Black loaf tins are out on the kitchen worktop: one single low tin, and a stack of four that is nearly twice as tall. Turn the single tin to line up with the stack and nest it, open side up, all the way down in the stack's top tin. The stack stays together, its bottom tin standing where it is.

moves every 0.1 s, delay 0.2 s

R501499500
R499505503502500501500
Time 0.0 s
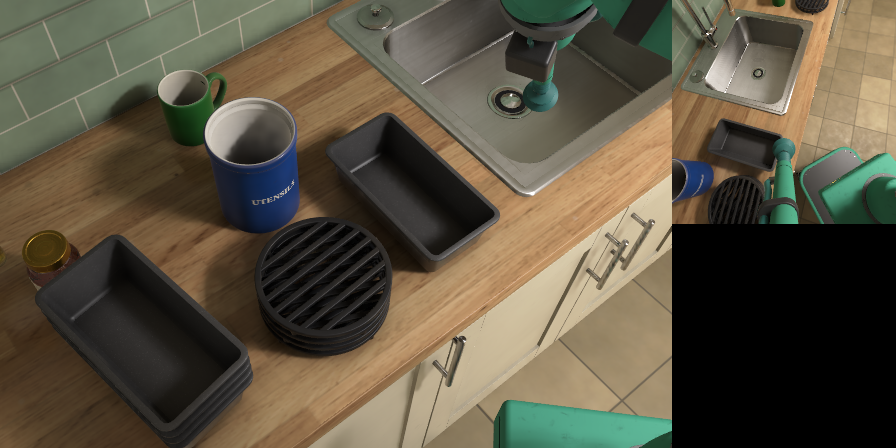C555 R553629373523588541588498453040e613586291

R497514507505499502500
R494525512509498503500
R490535516513497505500
R488542519514497506500
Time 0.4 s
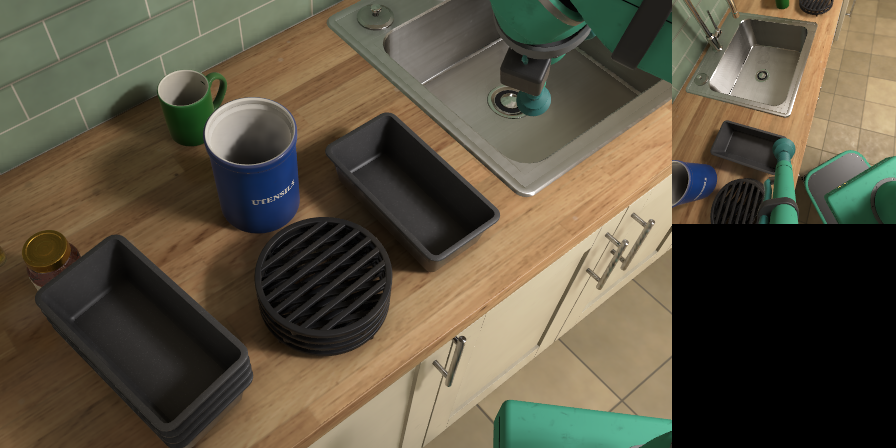C555 R552633375522586546589502454040e614586290

R488544520513496508500
R487546521512496509500
R487546521511496509500
R486546521510496510500
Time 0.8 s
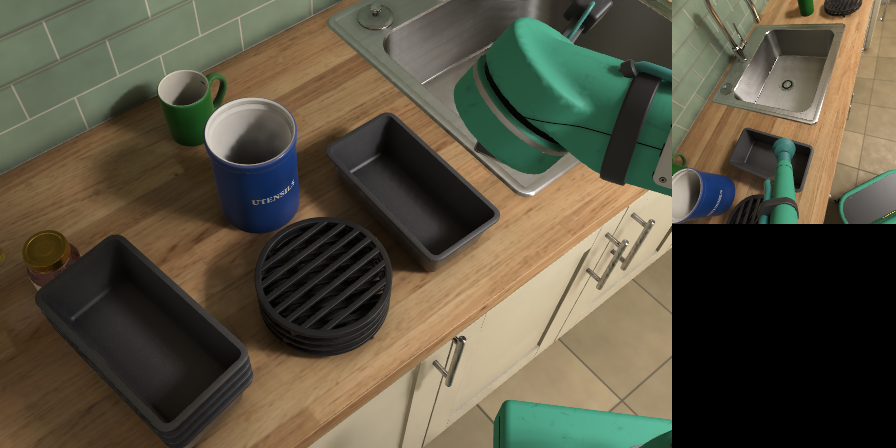C555 R546652384512577563590519460040e620589288

R487545521508495511500
R487545521506495511500
R487544522505495511500
R487543521505495511500
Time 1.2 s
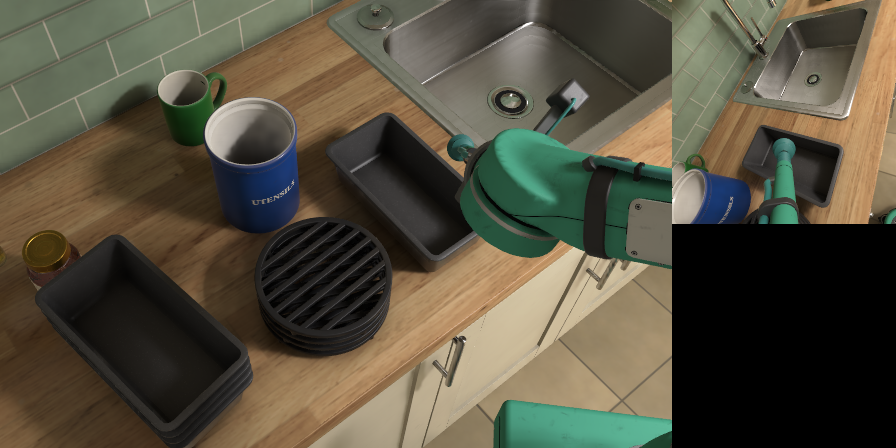C555 R540673393498568574588537469040e619591287

R488541519504496510500
R490533515502496508500
R493522511501497506500
R497511506501498504500
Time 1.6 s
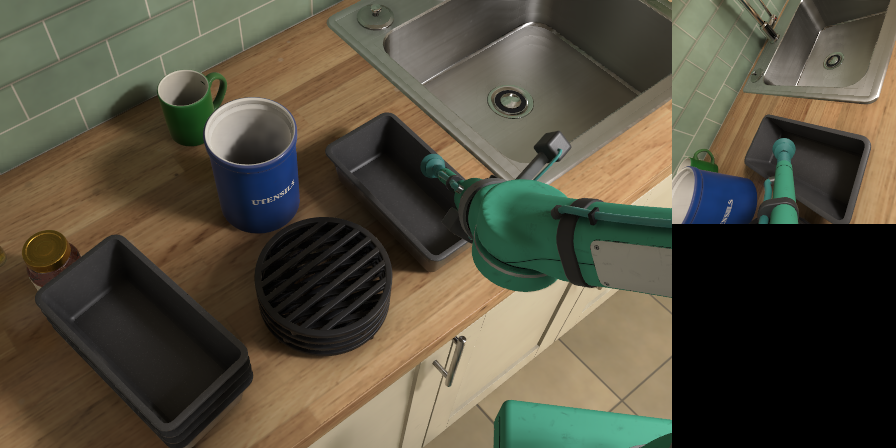C555 R535692402484562577583550477040e612595290

hold
R501500501
hold
hold
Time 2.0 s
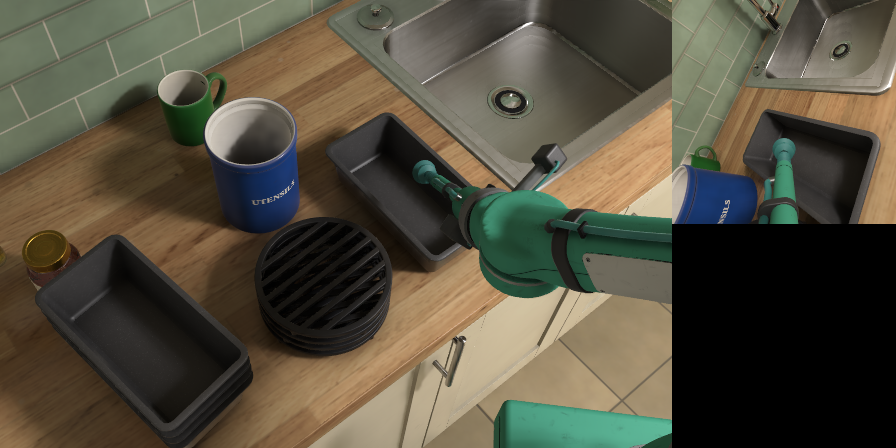C555 R533697404479560577581554479040e609598291

hold
hold
R501498500
hold
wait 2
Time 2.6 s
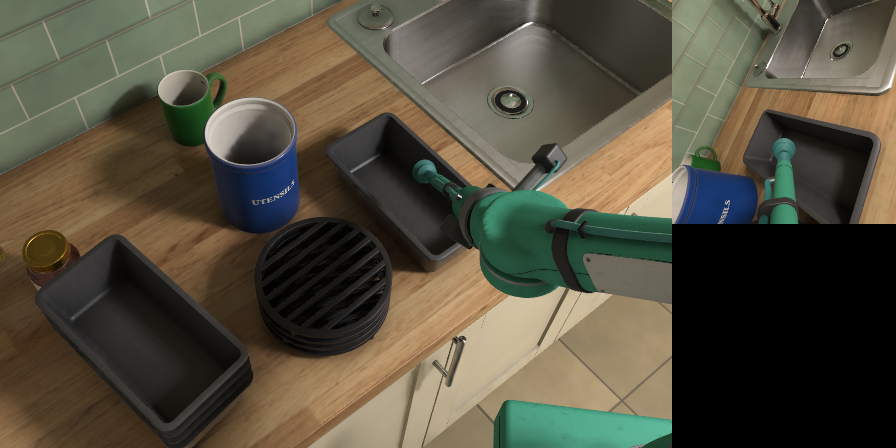C555 R534697404479560577581554479040e609598291

R500500502497500499500
R500501502493500498500
R499502502490500497500
R499502503489500496500e487488512
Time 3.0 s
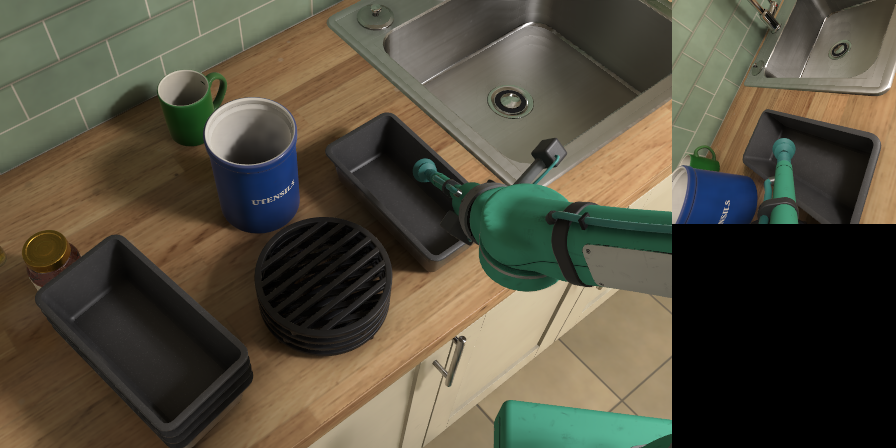C555 R533697404480563575582553478040e609597291

R498502503489500496500
R499502503488500497500
R499504503487500497500
R498505503487500496500
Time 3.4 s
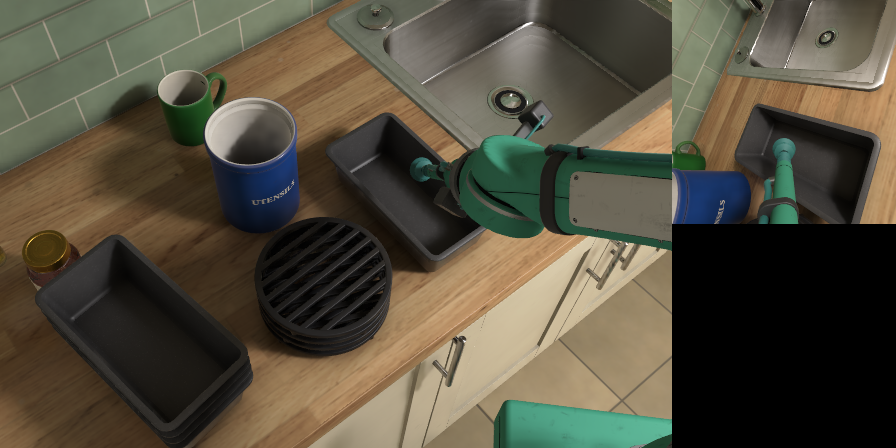C555 R533698405483575563584544470040e603591296

R498505502486500495500
R498506503484500495500
R498508503483500495500
R498509503482500495500
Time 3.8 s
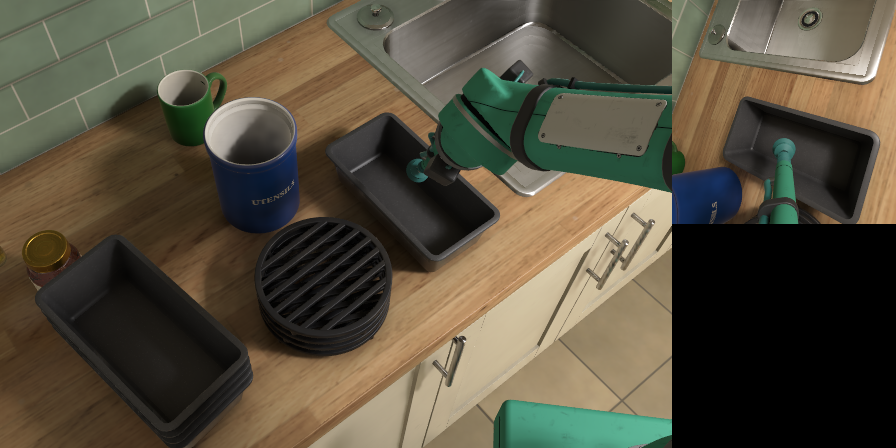C555 R532700407488588546586532461040e596588305

R498511502482500495500
R498513502483500495500
R499517502485500496500
R500521501487500497460
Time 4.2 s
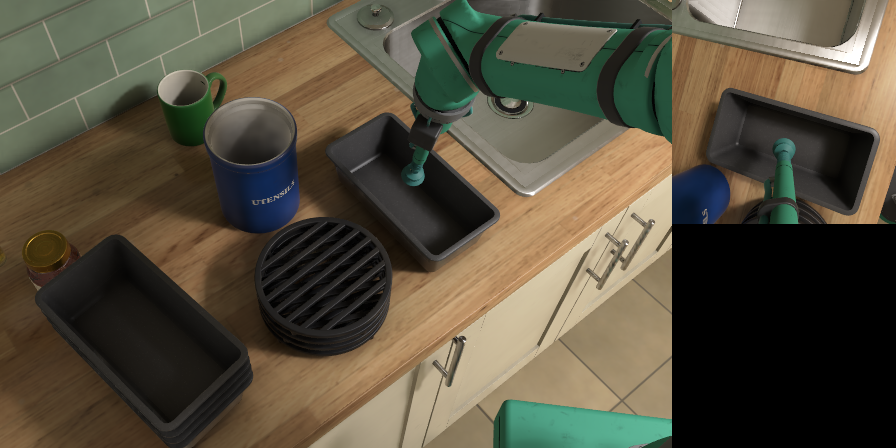C555 R530705408495598520588514454040e586589319

R501527501490500497500
R501530500493500498500
R501527499
R501520499
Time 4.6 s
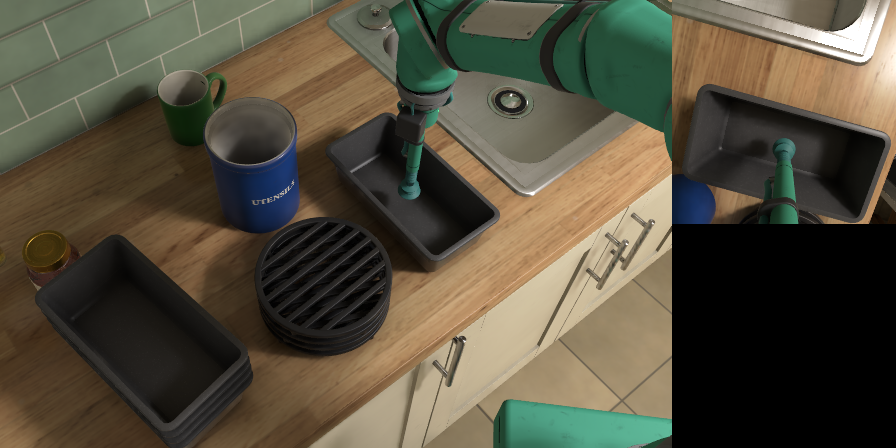C555 R530716409500600501588501453040e578595334

R501514499
R501510500
hold
hold
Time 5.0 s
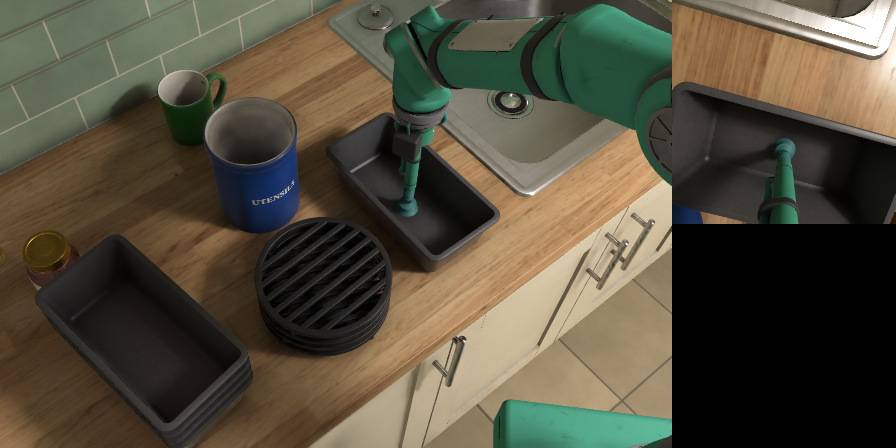C555 R530725409500600500588500453000e575599339

R501493499
R502481497
R502466493500499500500
R503457487
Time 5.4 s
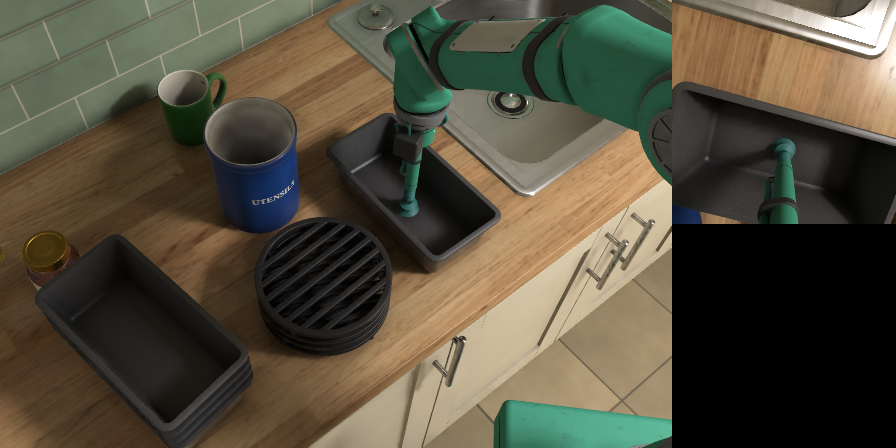C555 R530723408500600500588500453000e575599339

R503455478
R501458470
R493464465499499500500
R483470464499498500500
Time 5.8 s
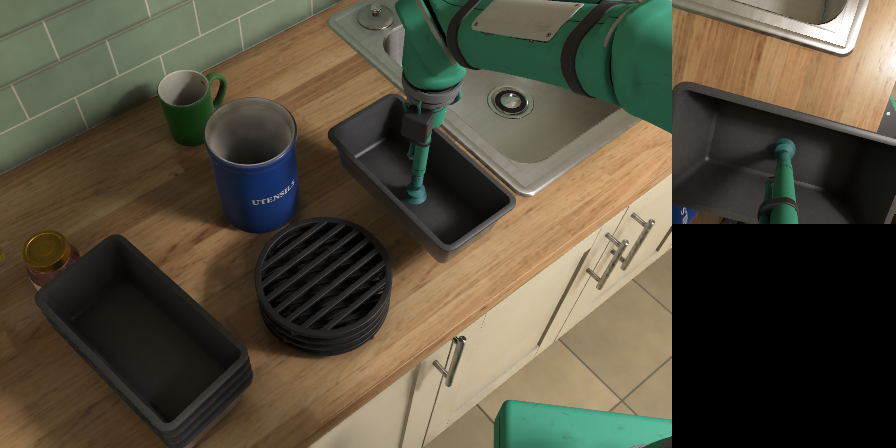C555 R531706400500600501589501454000e581593329

R473478465499498499500
R466484465499498500500
R462488467499498500500
R461489469499498501500
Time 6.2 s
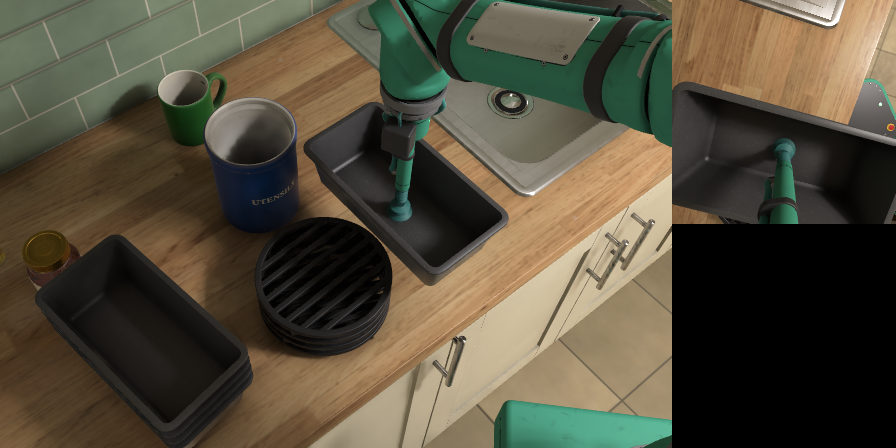C555 R522694384501600500590500456000e584589317

R460491470499498501500
R460491471499498501500
R458492472499498501500
R457492475500498501500
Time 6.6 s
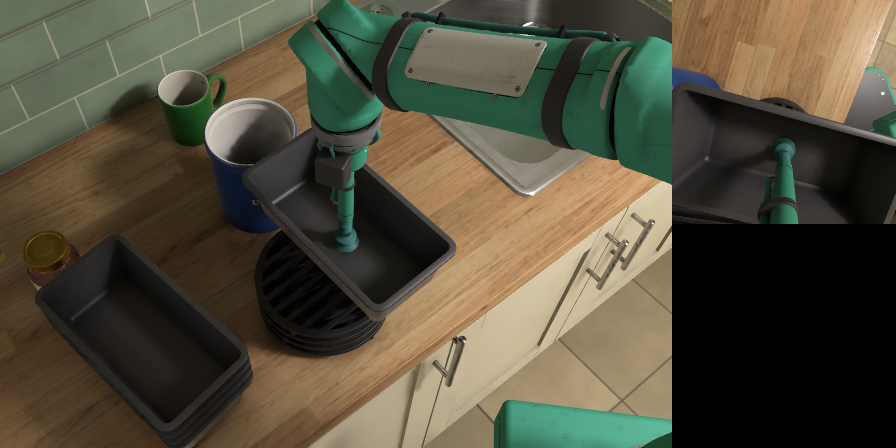C555 R504690370501600500591499459000e579589315

R455491478500498501500
R454491480499497501500
R454492481499497501500
R453493483500498501500
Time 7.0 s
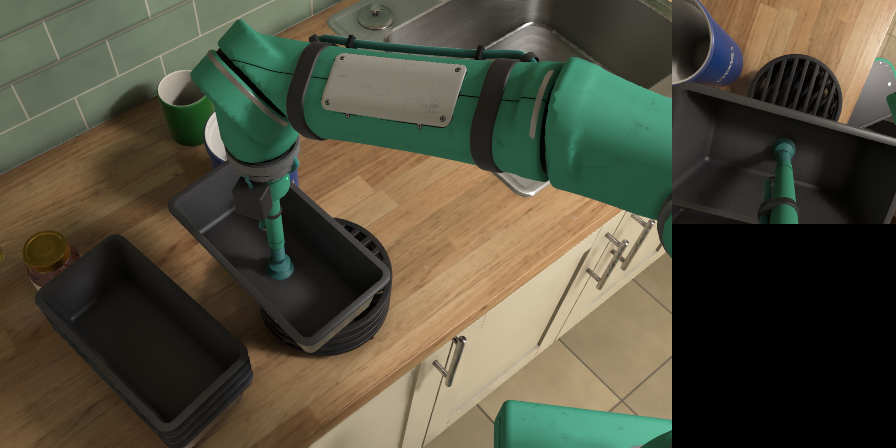C555 R484687360501600500592499461000e569592316

R453493483500498501500
R453495483500497501500
R456498484500497501500
R461501486499498501500
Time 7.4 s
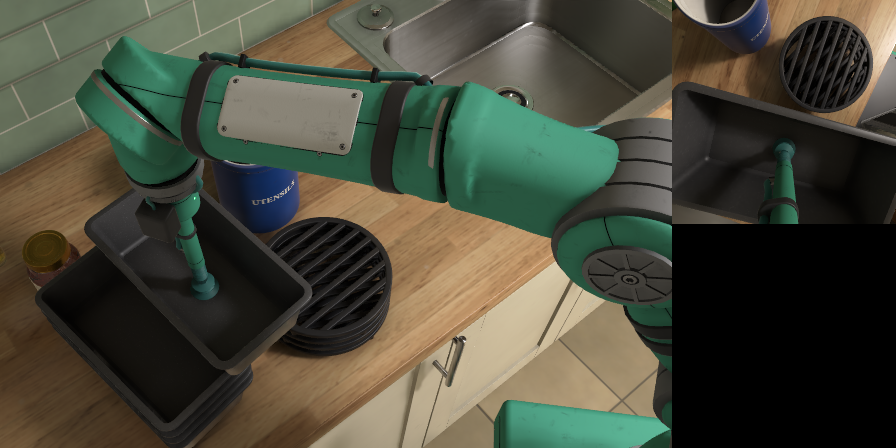C555 R466685353501600500594499465000e554598317

R471501490
R481501494500499501500
R491500497
hold
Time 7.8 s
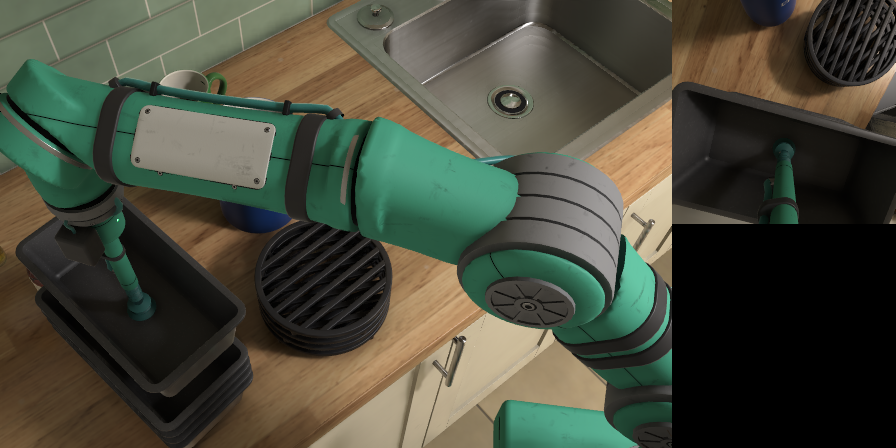C555 R448685347501600500595499467000e539608318

hold
hold
hold
hold
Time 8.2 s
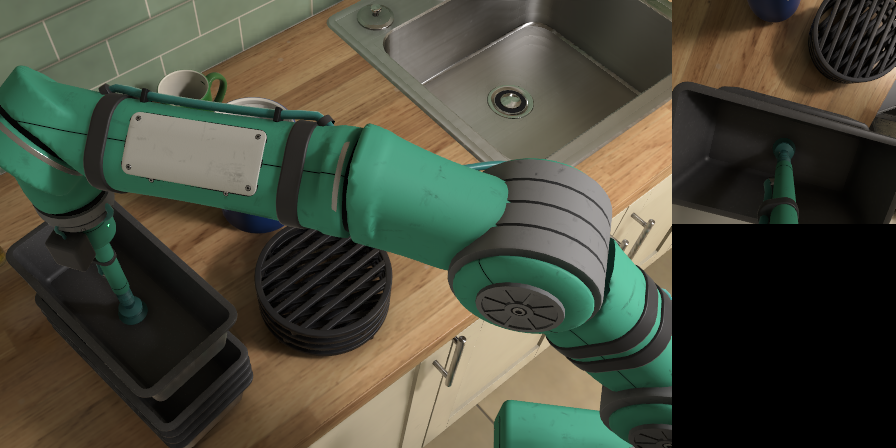C555 R446686346500600500595500468000e538609318

R501503500
R502510499500499500500
R502518499
R501523499
R501524500
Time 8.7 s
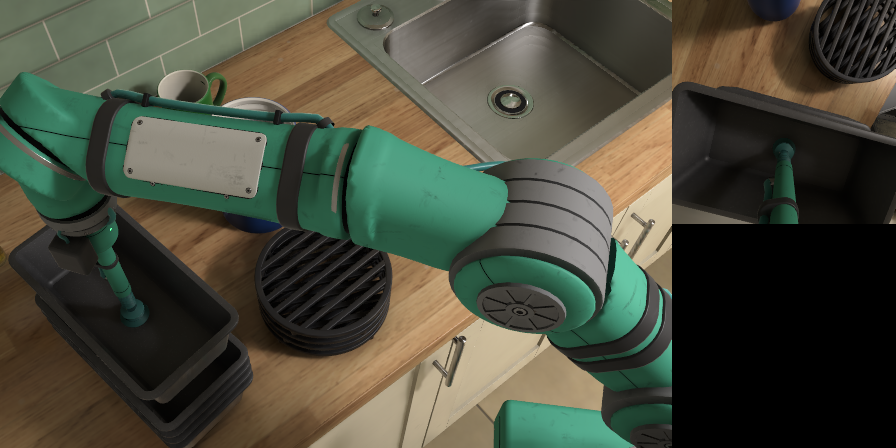C555 R446688346500600500595500469000e538609318

R501521500
R501515501
R500509501
R500505501
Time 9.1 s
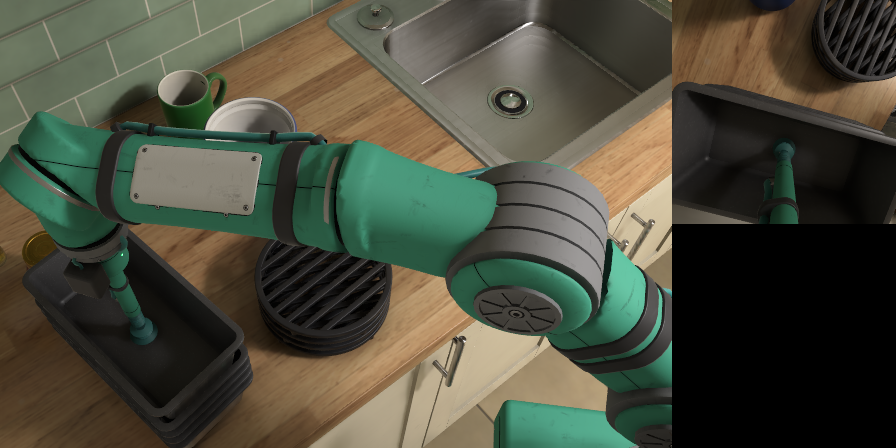C555 R446699345501600500595499469000e537610318

R501505500
R501504500
R501503501
R501502501
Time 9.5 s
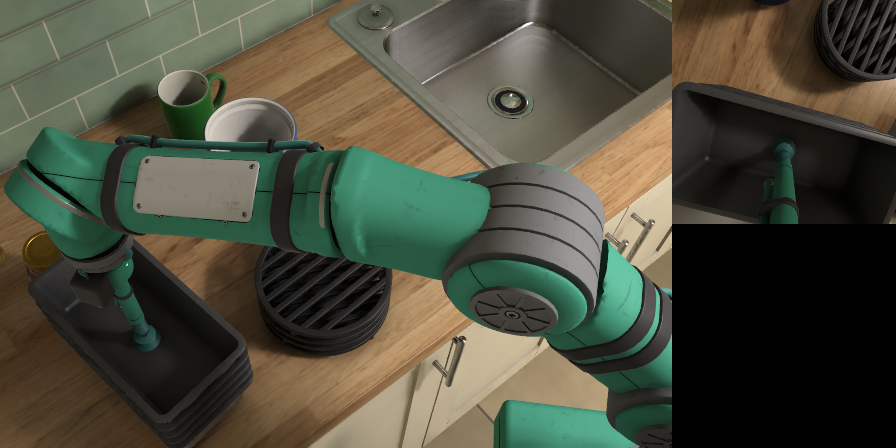C555 R446703346500600500595500469000e537611318

hold
hold
R501503501500500500530
hold
hold
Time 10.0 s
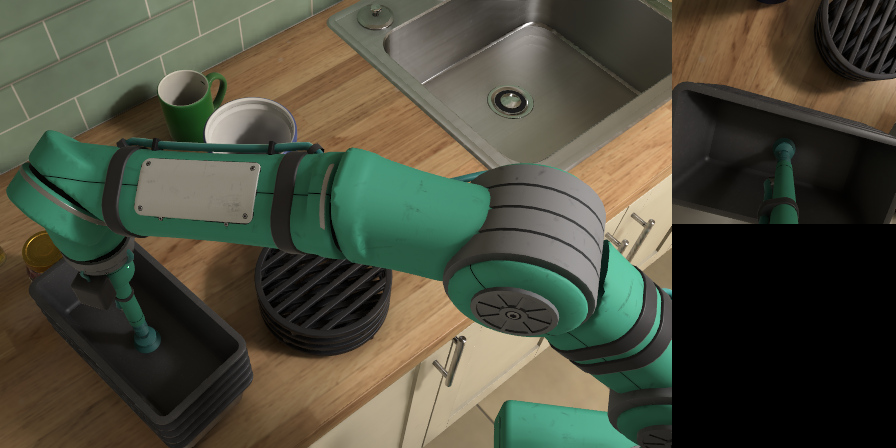C555 R446704345500600500595500469000e537611318

hold
hold
hold
R502494500
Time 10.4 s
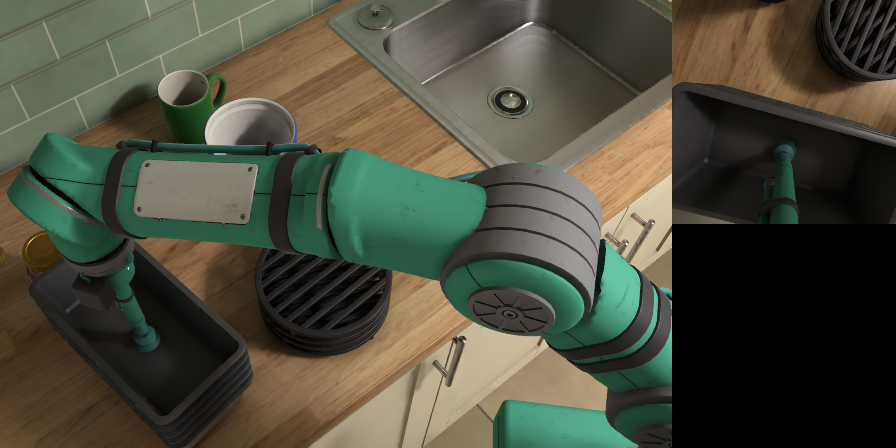C555 R446705346500600500595500469040e537611318

R502485500500500501500
R502474500501500505500
R504468499502500509500
R508467498503500512500
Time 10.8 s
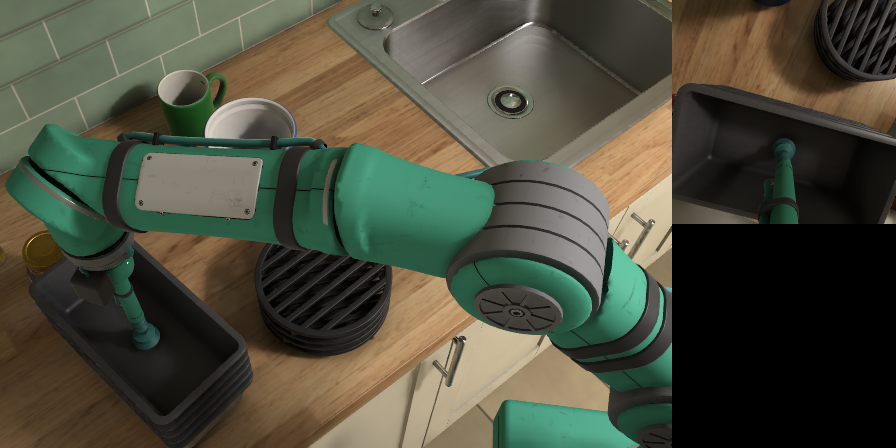C555 R446702346500600500595500469040e538610318

R510471498504500513500
R512475497504500514500
R513478496504500514500
R515479496504500515500
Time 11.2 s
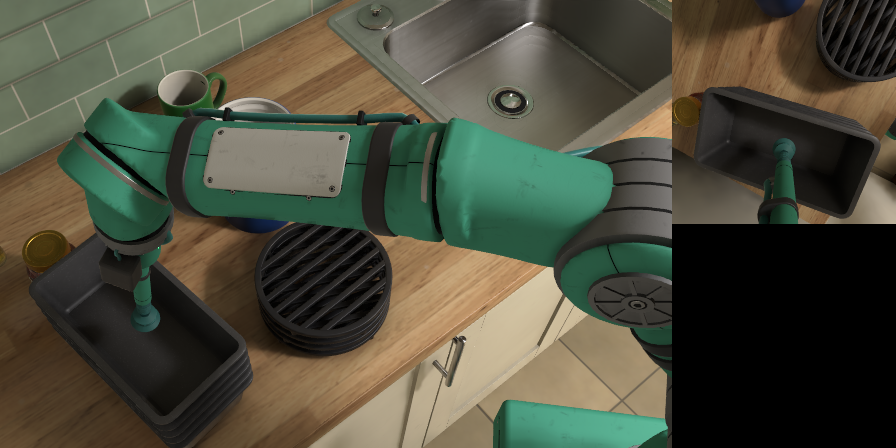C555 R449687345480598506593521470040e553598313

R516479496504500515500
R518479496505500515500
R518480495505500516500
R518480495504500516500
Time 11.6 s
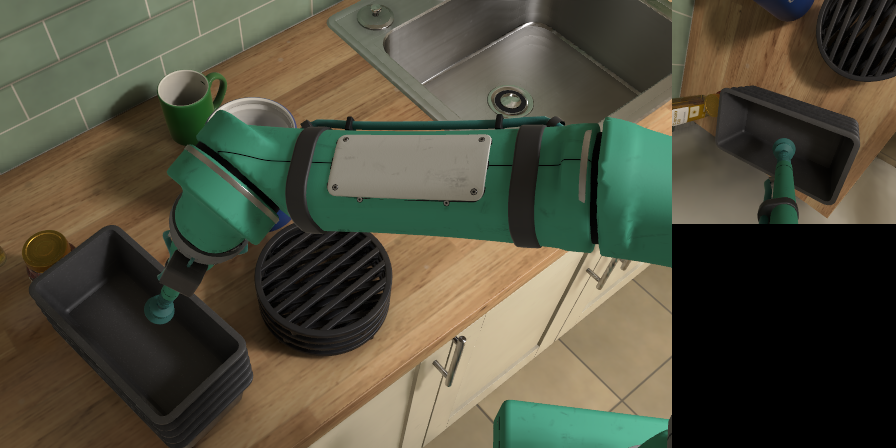C555 R456678343458590513585544472040e575590307

R517480496504500516500e548494486
R516481496505500517500e546497487
R514483496505500516500e541501489
R512484497504500514500e534503491
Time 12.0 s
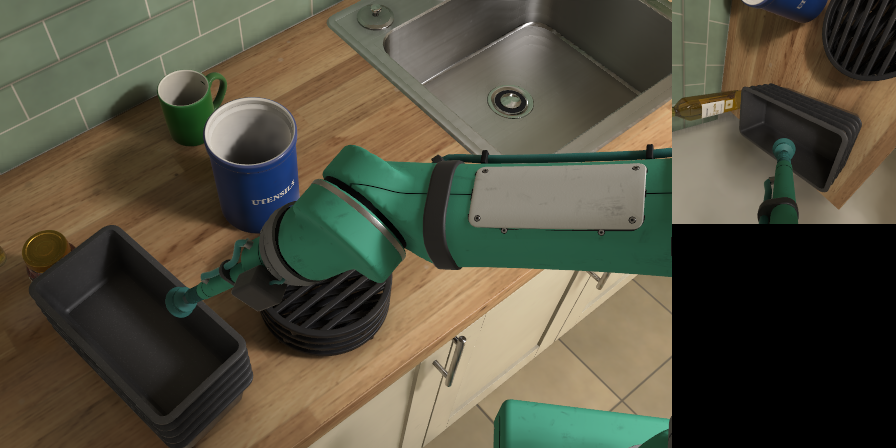C555 R463670341437575519571566476040e597586300

R508487499503500511500e524503493
R505491500502500507500e515502496
R502495500501500504500e508501498
Re503501499
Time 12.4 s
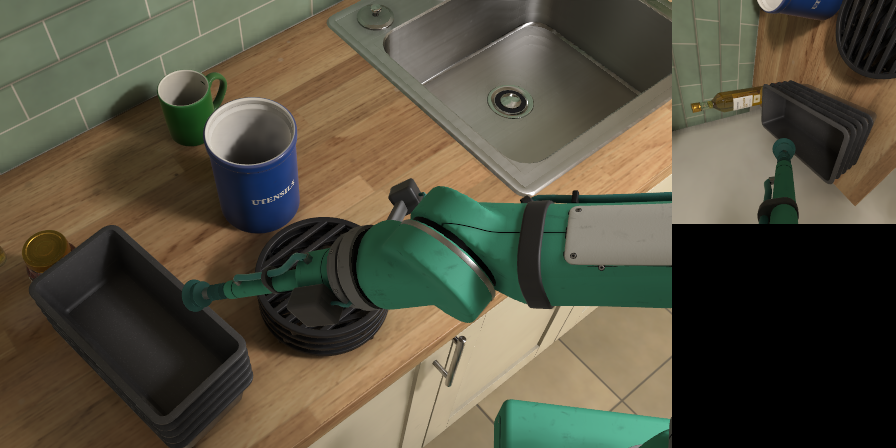C555 R467665339425562523558579480040e612587295

hold
hold
hold
hold
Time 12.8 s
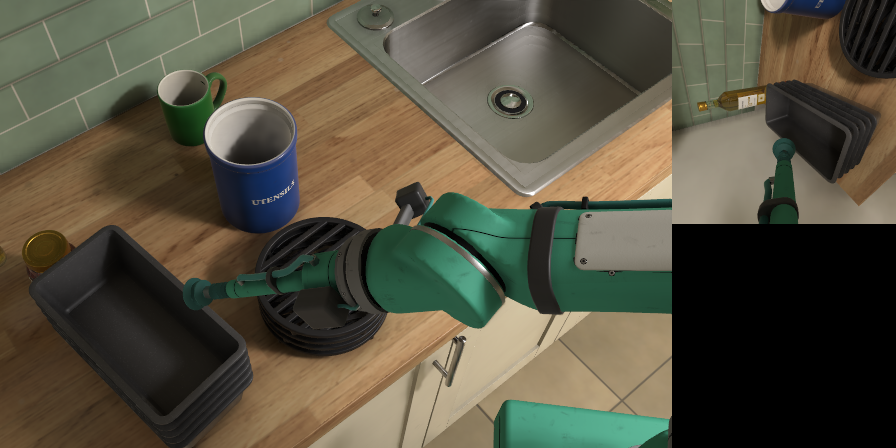C555 R468664339423559524555581481040e614588295

hold
hold
hold
hold
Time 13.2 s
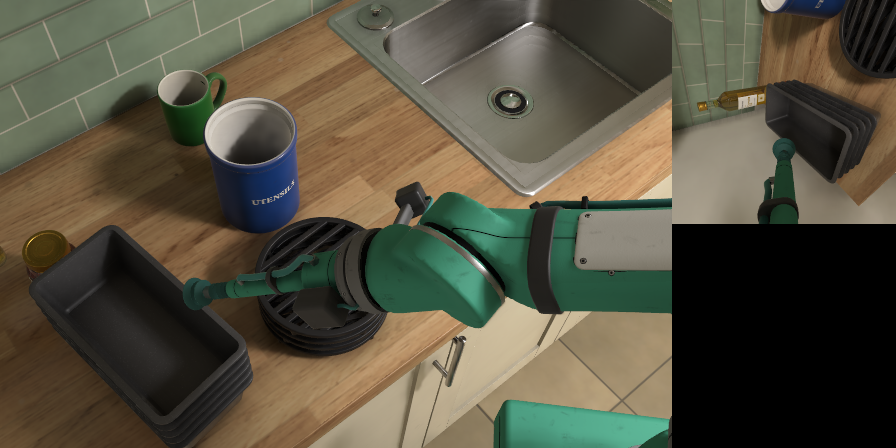C555 R468664339423559524555581481040e614588295

hold
hold
hold
hold
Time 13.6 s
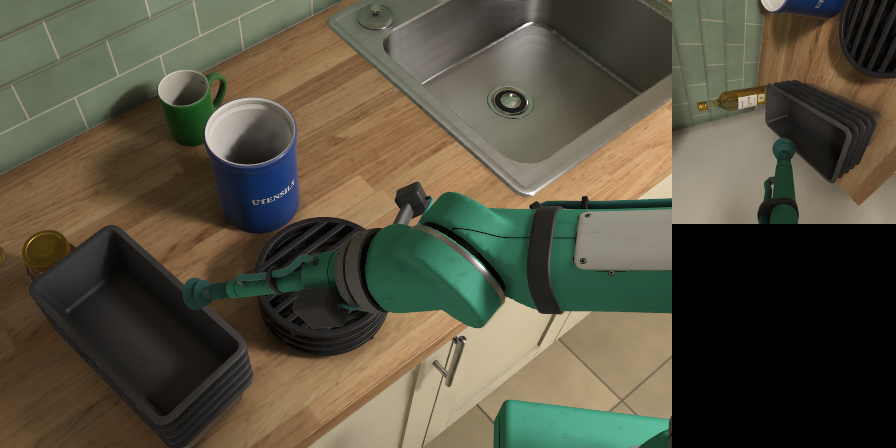C555 R468664339423559524556581481040e614588295

done
